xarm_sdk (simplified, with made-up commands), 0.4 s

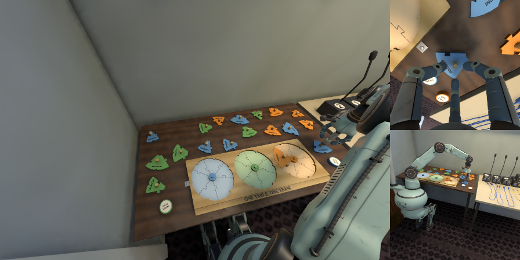R 293 -534 840, 0 0 -100, 35 -94 0, 38, tips 0 -26 147, 23 14 147, -23 14 147. Base. Head -13 50. Camera 65 193 1367, 63 -14 -76, -22 -98 0
arm.set_servo_cartesian([293.0, -533.5, 839.7, 179.9, 0.0, 20.6])
arm.set_gripper_position(225)
arm.move_thumb(0.0, -26.5, 146.9)
arm.move_index(23.4, 13.5, 146.9)
arm.move_middle(-23.2, 13.6, 146.7)
base.move(0.0, 0.0, 0.0)
head.move(-12.7, 49.5)

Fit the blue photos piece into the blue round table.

arm.set_servo_cartesian([292.8, -534.3, 826.8, 179.9, 0.0, 20.6])
arm.set_gripper_position(140)
arm.move_thumb(0.0, -17.7, 147.0)
arm.move_index(16.6, 9.5, 147.0)
arm.move_middle(-16.7, 9.7, 146.8)
